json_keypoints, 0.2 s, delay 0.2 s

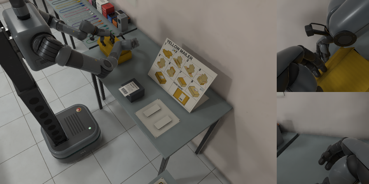R 682 31 54, -2 64 -77, 100 2 0, 40, tips 17 19 124, 26 76 125, 6 75 125, -15 75 121. L 506 42 139, 17 1 -98, -97 18 -17, 44, tips 17 -17 124, 26 -77 125, 6 -77 125, -15 -72 121. Base. Camera -12 -1083 1125, 35 50 -79, 83 -56 1
{"right": {"points": [684.1, -45.4, 145.9, 652.2, 30.5, 53.6, 712.3, 31.9, 53.5], "thumb": [16.7, 18.6, 123.9], "index": [26.1, 75.5, 124.8], "middle": [5.6, 75.0, 124.9], "ring": [-15.1, 75.3, 120.9]}, "left": {"points": [485.5, 40.6, 257.6, 475.4, 47.4, 134.0, 537.3, 35.8, 144.8], "thumb": [16.8, -16.6, 123.6], "index": [26.3, -77.2, 125.1], "middle": [5.6, -76.9, 124.6], "ring": [-14.8, -71.6, 121.3]}, "base": [0.0, 0.0, 0.000]}

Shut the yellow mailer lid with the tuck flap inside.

{"right": {"points": [680.2, -40.3, 143.9, 648.1, 35.5, 51.4, 709.0, 36.8, 51.4], "thumb": [16.4, 17.7, 123.9], "index": [26.1, 76.0, 124.9], "middle": [5.6, 74.9, 124.9], "ring": [-15.2, 75.0, 120.9]}, "left": {"points": [473.7, 40.8, 251.8, 477.5, 48.0, 128.0, 536.9, 36.6, 145.1], "thumb": [17.1, -18.3, 123.8], "index": [26.4, -76.8, 125.1], "middle": [5.6, -77.1, 124.5], "ring": [-14.9, -73.0, 121.4]}}
